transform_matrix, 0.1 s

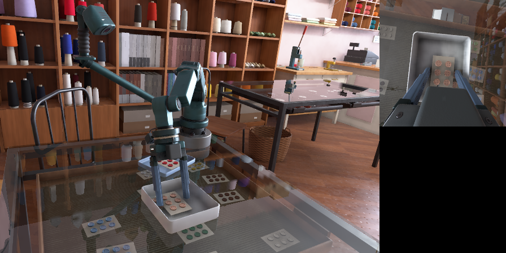R 373 -253 25, 36 3 -93, 8 -100 0, 64. Camera 936 -536 426, -83 46 -32, 46 88 8
matrix: 0.929 0.077 0.363 0.373 0.072 -0.997 0.026 -0.253 0.364 0.002 -0.931 0.025; gripper: 0.064

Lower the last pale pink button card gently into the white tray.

matrix: 0.929 0.077 0.363 0.373 0.072 -0.997 0.025 -0.253 0.364 0.003 -0.931 0.033
